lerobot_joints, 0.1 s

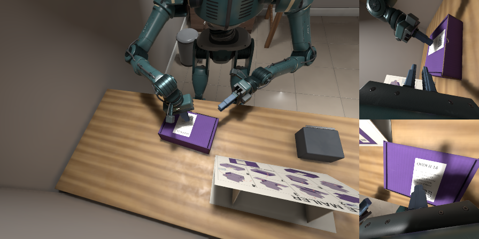R joints 56 33 -53 92 70 -94 34, 504 -138 108, 4 25 -97, 23 -95 -24, 0. L joints 13 29 -41 119 24 -25 -76, 463 3 148, 68 -72 -14, -17 2 -98, 16. Torso joints 419. Base. Camera 829 -35 726, -45 -19 -88, -15 98 -13
{"right_j1.pos": 56.2, "right_j2.pos": 33.3, "right_j3.pos": -52.8, "right_j4.pos": 92.3, "right_j5.pos": 70.1, "right_j6.pos": -93.7, "right_j7.pos": 34.3, "right_grip.pos": 0, "left_j1.pos": 12.6, "left_j2.pos": 29.5, "left_j3.pos": -40.6, "left_j4.pos": 119.1, "left_j5.pos": 23.8, "left_j6.pos": -24.7, "left_j7.pos": -75.9, "left_grip.pos": 15, "t1.pos": 418.5, "forward.pos": 0.0, "left.pos": 0.0, "turn_left.pos": 0.0}

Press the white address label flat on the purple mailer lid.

{"right_j1.pos": 54.2, "right_j2.pos": 34.5, "right_j3.pos": -53.1, "right_j4.pos": 96.3, "right_j5.pos": 69.7, "right_j6.pos": -93.8, "right_j7.pos": 36.4, "right_grip.pos": 0, "left_j1.pos": 12.6, "left_j2.pos": 29.4, "left_j3.pos": -40.6, "left_j4.pos": 119.1, "left_j5.pos": 23.8, "left_j6.pos": -24.7, "left_j7.pos": -75.9, "left_grip.pos": 15, "t1.pos": 418.5, "forward.pos": 0.0, "left.pos": 0.0, "turn_left.pos": 0.0}
